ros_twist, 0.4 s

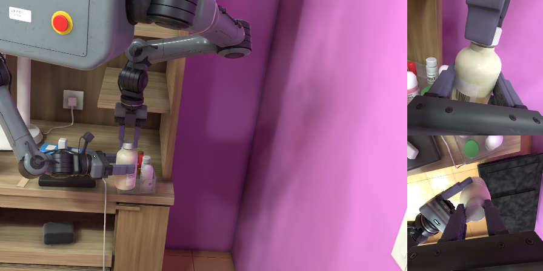R 325 -69 891, 0 0 -100, 33 -94 0, 34. L 325 -71 817, 64 -77 -8, -77 -64 0, 64. Base. Camera -1030 -557 1560, 90 17 -39, 24 -96 14

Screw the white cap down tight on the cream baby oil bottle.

right_twist: {linear: {x: 0.001, y: -0.001, z: 0.000}, angular: {x: -0.01, y: 0.01, z: -1.88}}
right_gripper: {position: 0.000}
left_twist: {linear: {x: 0.000, y: 0.000, z: 0.000}, angular: {x: 0.00, y: 0.00, z: 0.00}}
left_gripper: {position: 0.054}
cmd_vel: {linear: {x: 0.000, y: 0.000}, angular: {z: 0.000}}
